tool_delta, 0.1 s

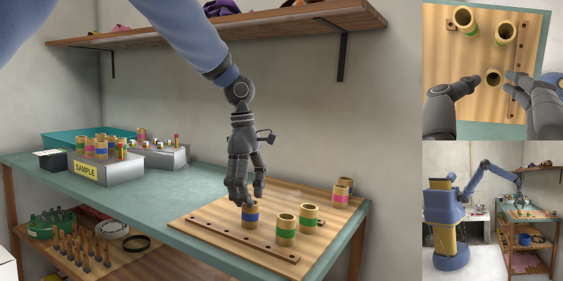R 107 280 724, 14 99 -10, -60 1 -80, 47, tips 0 -36 176, 15 34 178, -15 34 178. Base. Camera 372, 0 19 98, 100 -2 0

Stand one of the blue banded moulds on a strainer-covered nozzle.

R496500520500500500501t500500500i500500500m500500500 B500500500
